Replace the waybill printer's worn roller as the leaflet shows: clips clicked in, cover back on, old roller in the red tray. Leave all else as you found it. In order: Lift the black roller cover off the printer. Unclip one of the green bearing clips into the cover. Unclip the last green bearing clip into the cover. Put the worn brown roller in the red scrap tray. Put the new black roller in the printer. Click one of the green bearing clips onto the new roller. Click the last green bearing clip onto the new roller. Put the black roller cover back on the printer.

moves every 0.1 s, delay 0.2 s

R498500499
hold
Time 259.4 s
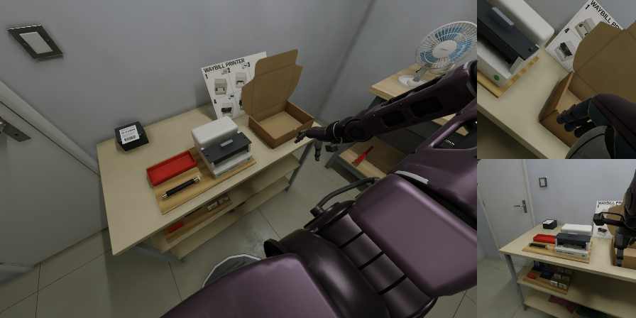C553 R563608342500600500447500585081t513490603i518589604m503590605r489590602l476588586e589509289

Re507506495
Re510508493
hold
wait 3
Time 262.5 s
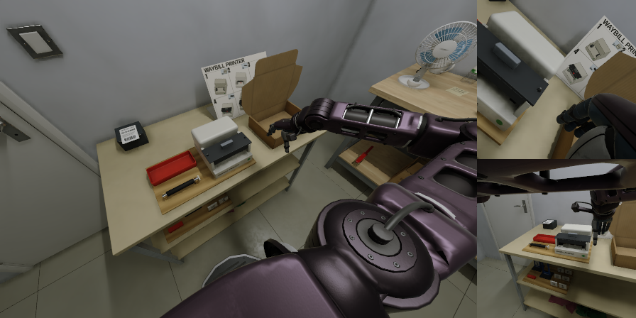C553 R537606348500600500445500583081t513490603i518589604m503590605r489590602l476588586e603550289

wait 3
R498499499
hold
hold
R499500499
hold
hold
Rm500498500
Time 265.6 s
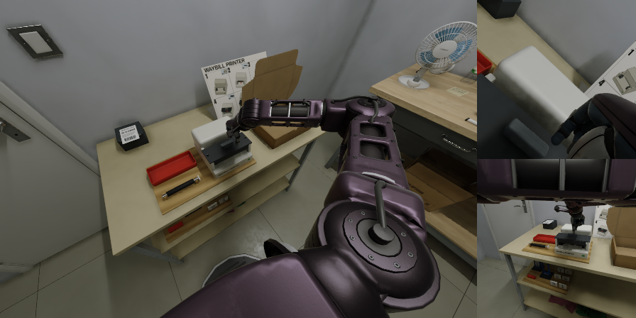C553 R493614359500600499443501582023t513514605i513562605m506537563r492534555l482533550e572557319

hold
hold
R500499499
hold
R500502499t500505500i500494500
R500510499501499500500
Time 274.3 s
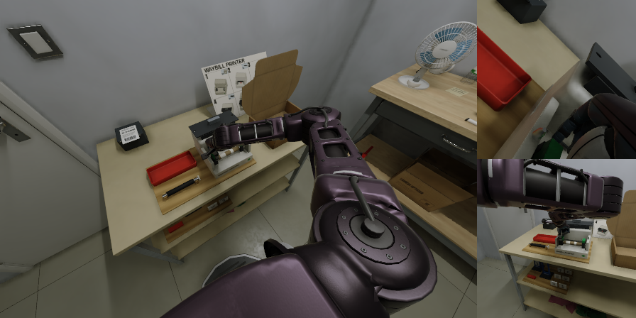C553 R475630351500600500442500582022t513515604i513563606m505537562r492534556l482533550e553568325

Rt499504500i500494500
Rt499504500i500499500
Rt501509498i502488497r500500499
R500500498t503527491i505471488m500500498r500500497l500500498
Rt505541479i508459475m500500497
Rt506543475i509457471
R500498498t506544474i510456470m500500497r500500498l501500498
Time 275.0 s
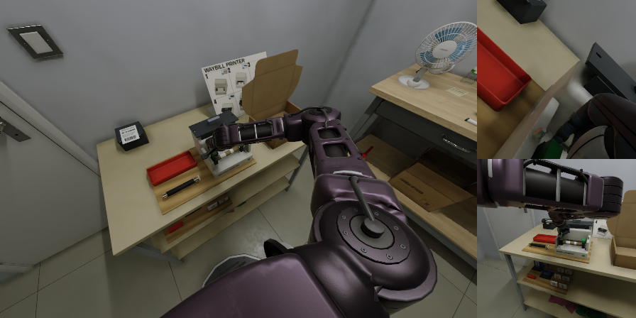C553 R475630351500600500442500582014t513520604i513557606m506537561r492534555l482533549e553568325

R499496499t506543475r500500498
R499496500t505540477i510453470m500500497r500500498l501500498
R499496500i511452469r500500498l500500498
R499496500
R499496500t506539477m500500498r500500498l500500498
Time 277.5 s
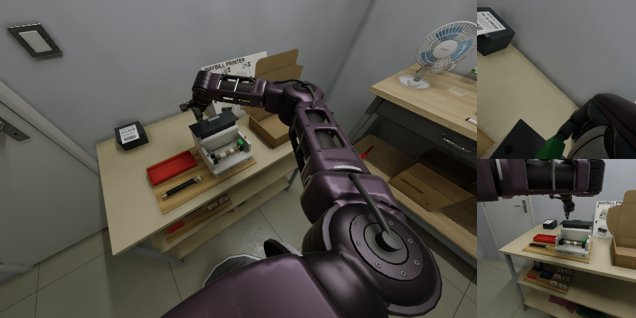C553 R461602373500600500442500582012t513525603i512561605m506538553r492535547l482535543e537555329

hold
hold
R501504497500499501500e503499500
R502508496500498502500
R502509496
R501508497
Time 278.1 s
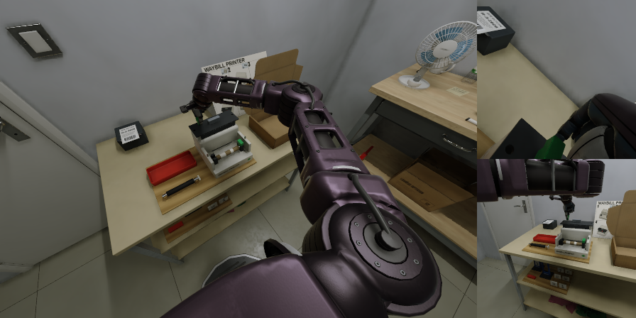C553 R461603373500600500442500581012t513525603i512561605m506538553r492535547l482535543e537555329

hold
R499501499
R499500499
hold
hold
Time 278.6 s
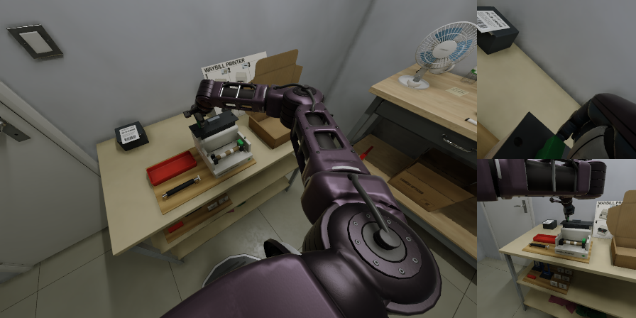C553 R461607372498600500441499581012t513525603i512561605m506538553r492535547l482535543e538557329

Rt502521492i505471490
Rt501500500i500499500
Rt500498500i500503500
Rt500497500i499505500
Rt500488500i500510500m500499502r500500501l500500501
Rt500483501i500513500m500500505r500499504l500499503
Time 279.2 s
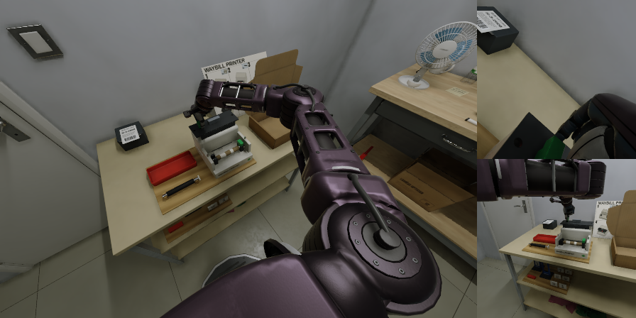C553 R461607372498600500441499581016t513522603i512564605m506538553r492535547l482535543e538557329

Rt500488501i501507500m500500505r500499503
Ri501500500m500500505r500499505l500499504
Rm500499504
Rm500499504r500499504l500500502
Rl501499502
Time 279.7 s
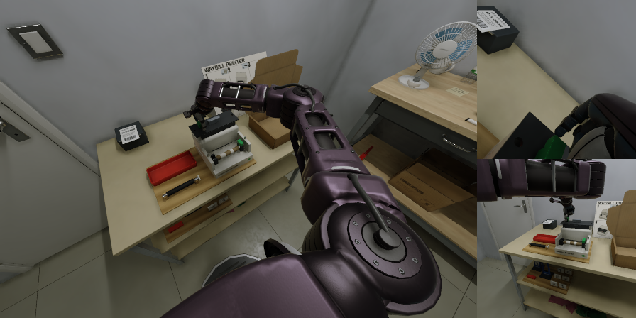C553 R461607372498600500441499581036t512507605i513573605m506537559r492534552l482534547e538557329

Rl501499502
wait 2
R500494499
R500484499
R503477498
R509475497
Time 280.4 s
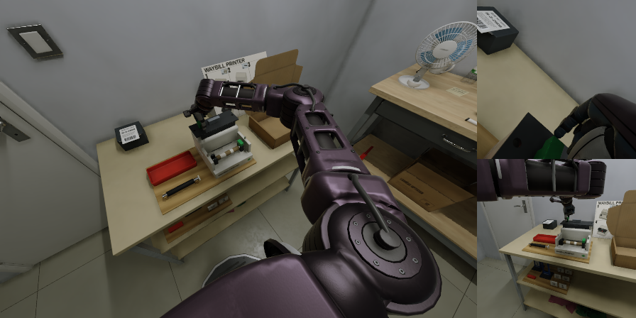C553 R461606372498600500441499581035t512507605i513572605m506536562r492533555l482533550e538556329

R522481496
R538490496
R550498495499501500500
R556501494499501499500
R557503493500501499500e549496484
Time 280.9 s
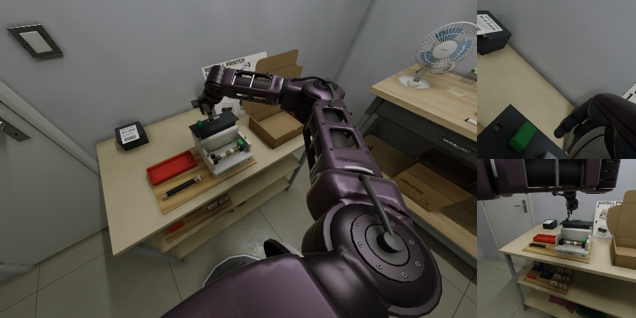C553 R475597372498600500441499581035t512507605i513572605m506536562r492533555l482533550e552553327

R556505493500501499500
R548514494
R537527496
R522539498500500499500
R510547498
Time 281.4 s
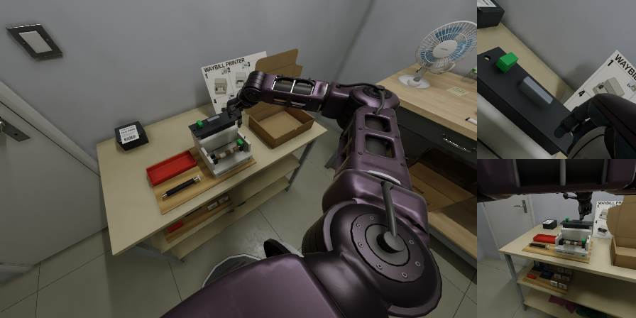C553 R498601370499600500442499582035t512507605i513572605m506536562r492533555l482533550e570552321

R502543499
R499533499
R499519499
hold
hold
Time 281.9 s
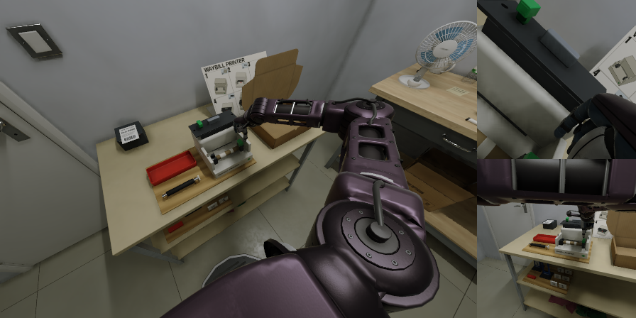C553 R502620370500600500442500582035t512507605i513572605m506536562r492533555l482533550e573559319

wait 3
R499499499
hold
hold
R499509499t500504500i500496500
R499518499
R499522498t500504500i500495500
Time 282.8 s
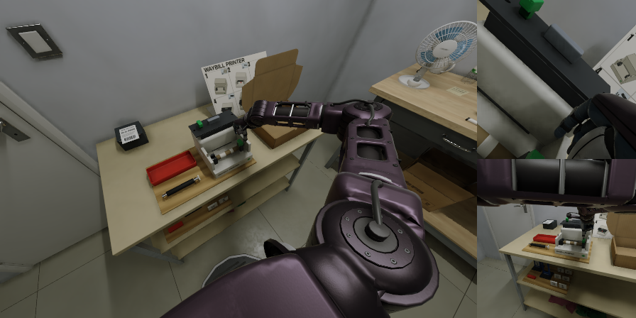C553 R502622370500600500442499582033t513507605i513571605m506536562r492533555l482533550e572560319

R499518499t500504500i500495500
R500511499t500504500i500495500
Rt500504500i500495500
Rt500504500i500495500
Rt500504500i500495500
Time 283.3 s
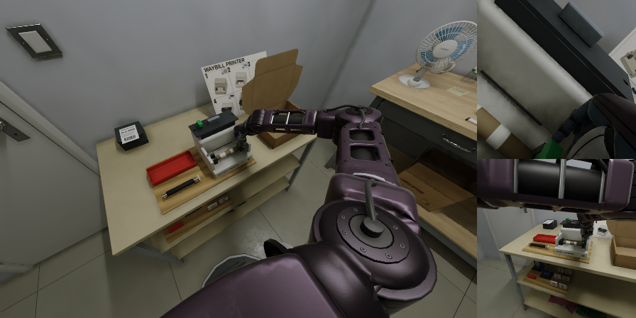C553 R502630370500600500442500582024t513513605i513563606m506536562r492533555l482533550e571563319

Rt500504500i500494500
Rt500505500i500494500
Rt500505500i500499500
Rt500508498i501490497
Rt502526491i504472489m500500498r500501498l500501498
Rt505540480i508459476m500500497r500500497l500500498
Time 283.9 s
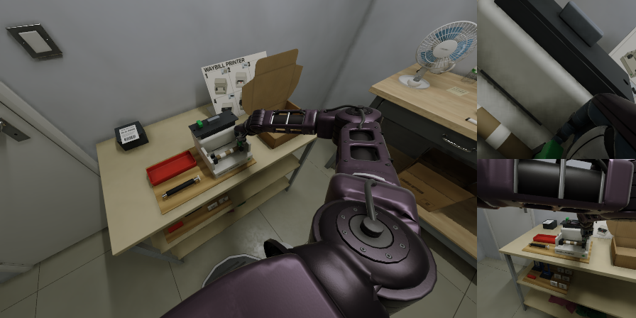C553 R502630370500600500442500582016t513519605i513558606m506536562r492533555l482533550e571563319

Rt506544475i508457471
Rt507544475i507457470m500500497r500500498l500500498
Ri509456470r500500498
R499499500m500500497r500500498l501501498
R499497500t506540477i510454470r500500498l501501498
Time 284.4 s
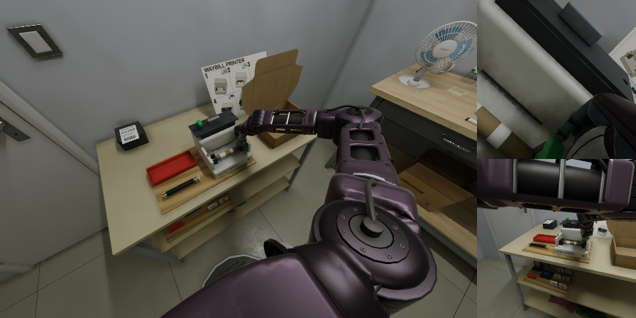C553 R502630370500600500442500582012t513523604i513558605m506537558r492534552l482533547e571563319

R499495500
R499495500m500500498r500500498l500500498
R499496500
R499496500
R499496500m500501498r499501499l500501499
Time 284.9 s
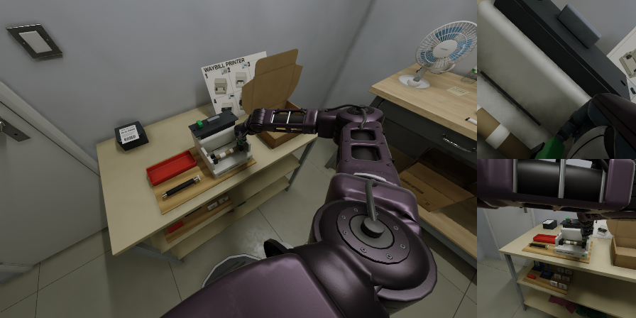C553 R502628370500600500442500582012t513523604i512559605m506537555r492533549l483534544e571563319

hold
R499495499
R499491499
R499481499i511453469r500501499l500500499e504490499
R499470499e505486499
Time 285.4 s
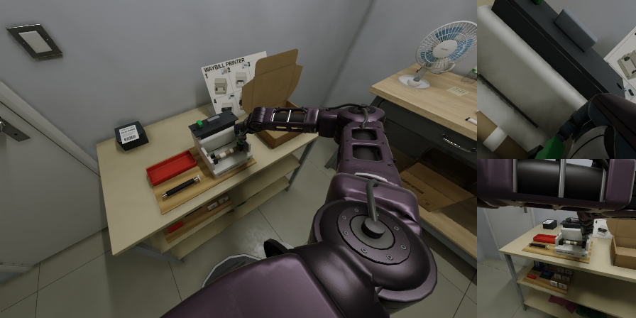C553 R502627370500600500442500582012t513524603i512560605m506538553r491534548l482535543e572562319

R499459499e505484499
R499450500e505482499
R495450506
R488458515
R479472528
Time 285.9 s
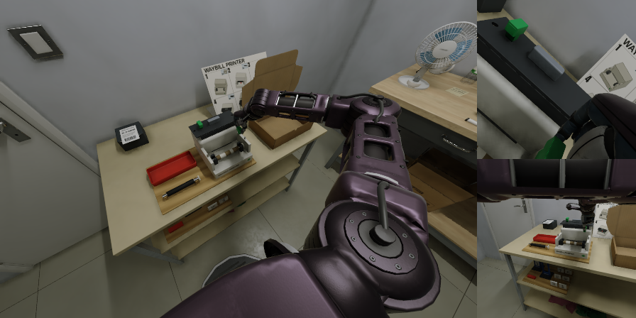C553 R502609370500600501443499582012t513524603i512560605m506538553r492535547l482535542e574556318

R472486538
R469495541t505538478r500501500
R472501537
R480505527
R489510515
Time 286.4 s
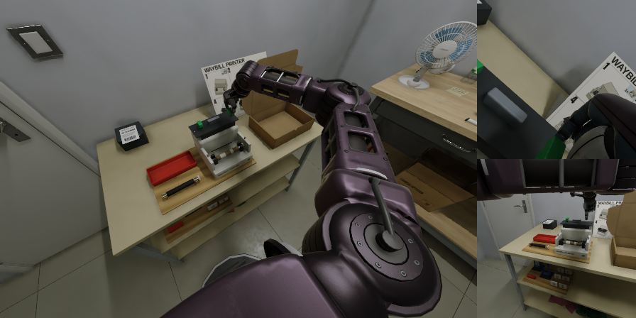C553 R490599386500600499442500582012t513524603i512560605m506538553r492536547l482535542e560553325

R496511506
hold
hold
hold
R500504497500499501500
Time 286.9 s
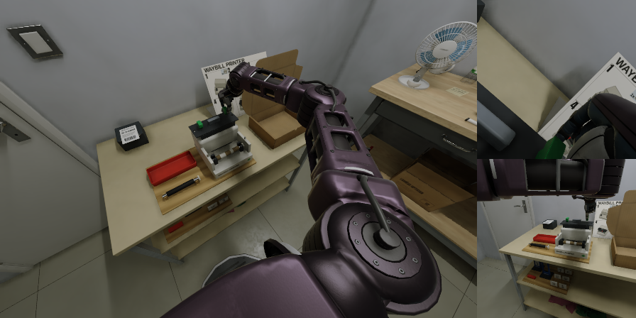C553 R486603392500600500442500582012t513524603i512560605m506538553r492536547l482535542e549556327

R501508496500498502500
R501510496499498501500e504502498
R501508497
hold
hold
hold
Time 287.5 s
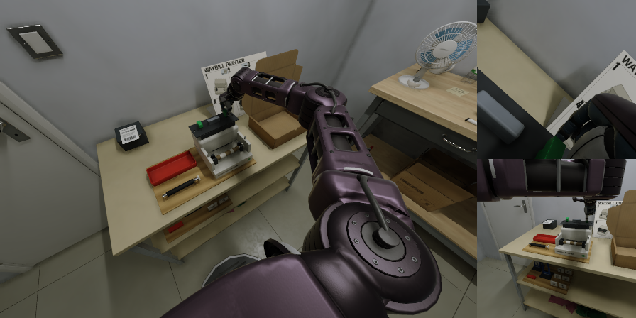C553 R486607391498600499441500580012t513524603i512560605m506538553r492536547l482535542e550556327

hold
hold
R500500498
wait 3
Rt501521492i505471490
R500500499t500499500i500499500
Rt500498500i500502500
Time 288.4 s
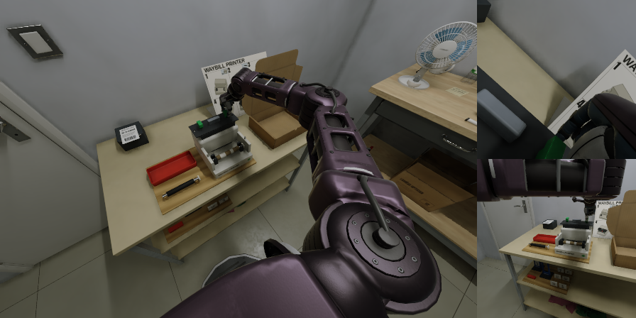C553 R487607391498600499441500580012t513525603i512560605m506538553r492536547l482535542e550557327

Rt500498500i499505500
Rt501489500i500509500m500499502r500500501l500499501
Rt500487500i500510500m500500505r500499504l500499503
Rt500492500i501504500m500500506r500499503l500499505
Ri501498500m500500505r500499505
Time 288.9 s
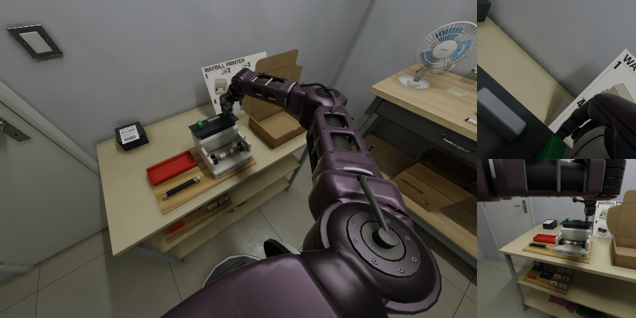C553 R487607391499600499441500580027t513513604i512569605m506537555r492535549l482534544e550557327

Rt500501501m499500504r500499504
Rm499500503r500499504l500500501
Rr500500502l500500501
Rr500500501l500500501
R500494498m500500501l500500501
R500485498l501499502
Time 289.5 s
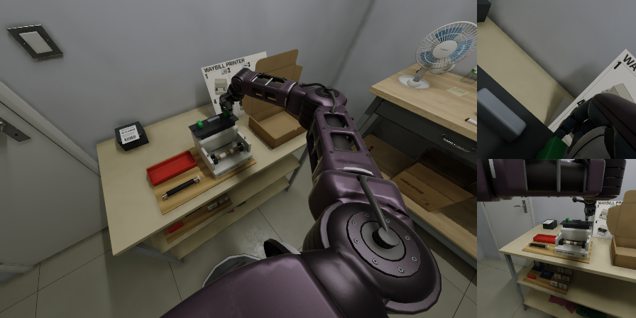C553 R487607391499600499441500580028t513512605i513568605m505537561r492534555l482533548e550557327

R500478496
R500475490
R500480479
R501489464501501500500
R502498452
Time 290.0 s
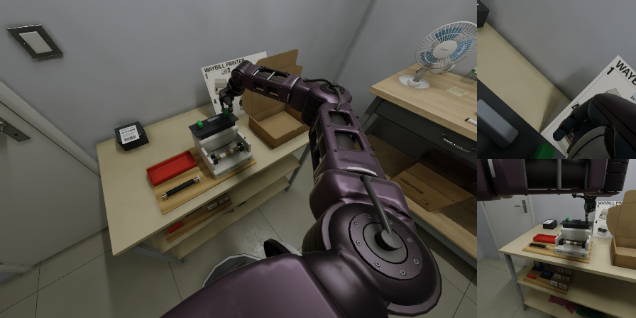C553 R487600390499600499441500580028t513512605i513568605m505537562r492534555l482532550e552554327

R502503446500502499500
R502510448e522501491
R501521456e516503493
R501534469
R500547483
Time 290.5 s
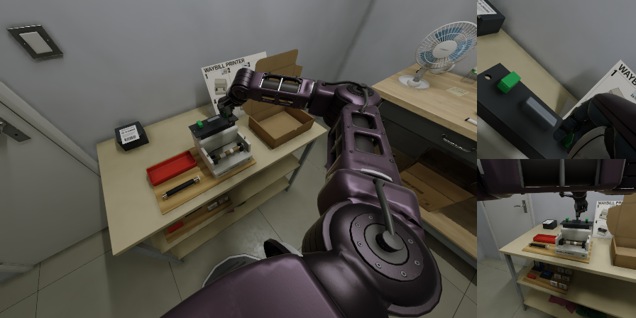C553 R488599369499600501442499582028t513512605i513568605m505537562r492534555l482532550e564553323

R500552493
R499551497
R500542498
R499530499
R500517499
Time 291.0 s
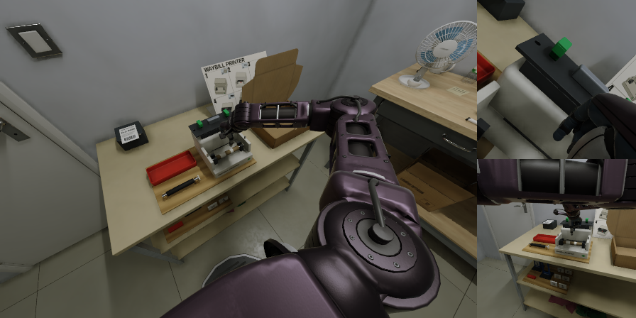C553 R489620360500600500443500582028t513512605i513567605m505537562r492534555l482532550e566560322

R500508499
hold
R499499499
hold
hold
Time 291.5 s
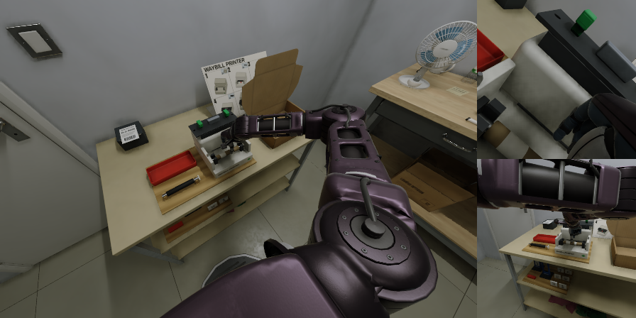C553 R489629360499600500442500582028t513512605i513567605m505537562r492534555l482532550e564564322

hold
hold
R499499500
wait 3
R500508498t500505500i500495501
R500517499500501499500
R500521499t500505500i500495500
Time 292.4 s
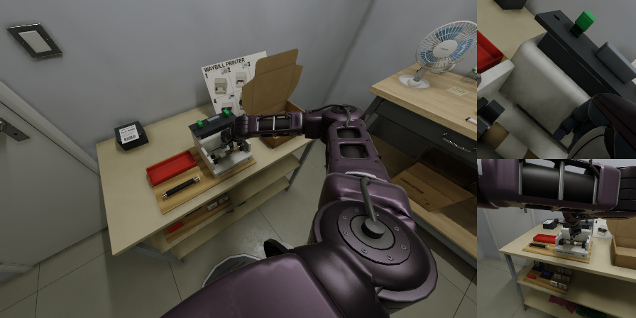C553 R489629361499600500442500582028t513512605i513567605m505537562r492534555l482532550e564564322

R499517499t500504500i500494500e496505500
R499510499t500504500i500494500
Rt500504500i500494500
Rt500505500i500494500
Rt500505500i500494500
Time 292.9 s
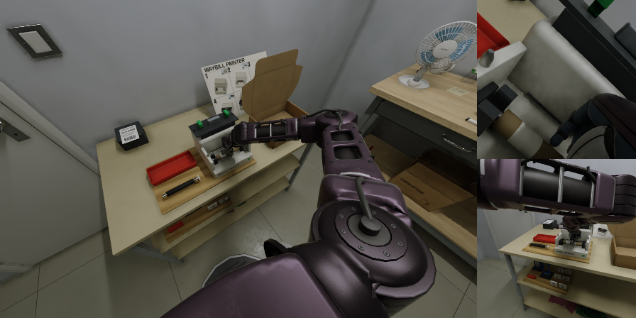C553 R489637361500600500443500582017t513518605i513559606m505537562r492534555l482532550e562568322

Rt500505500i500494500
Rt500505500i500497500
Rt500504499i500494498
Rt500508497i501489496m500500498r500500498l500501499
Rt501512496i502486495m500500497l501500498
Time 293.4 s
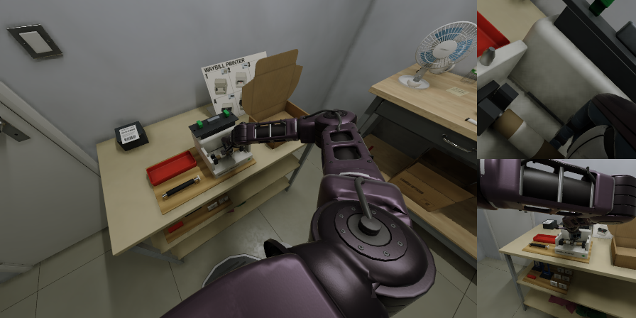C553 R489637361500600500443500582009t513523605i513554606m505537562r492534555l482532550e562568322

Rr500500497l501500498
R500499498i502488496m500500497l501500498
R500495498r500500498l500500498
R500487498m500500497r500500498l500500498
R500476499
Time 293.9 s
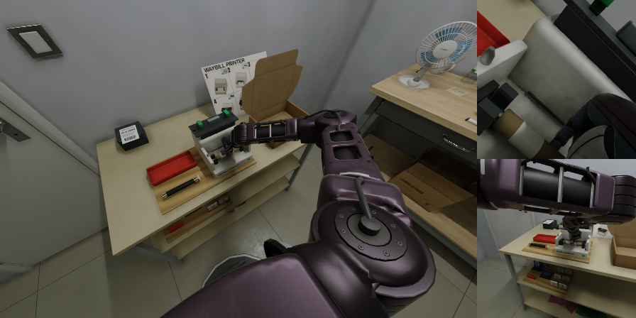C553 R489637361500600500443500582008t513524604i513552605m505537559r492534552l483533548e562568322

R500468499m500500498r500500498l500500498
R499459498m500500498r500500498
R496451496
R488454491m500500498r500501498l500501499e500480503
R475467483e488486507
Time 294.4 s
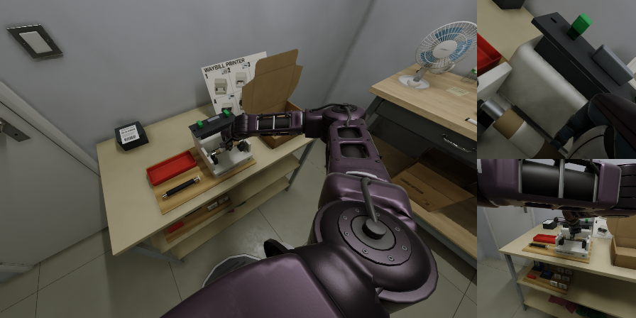C553 R489625361500600500443500582008t513524604i513552605m505537556r492534549l482533545e564563322

R462482475m500500498l500501499e474494511
R453493469500500500500
R448500466r499501499l500501499
R447502464
R447502464e448500508
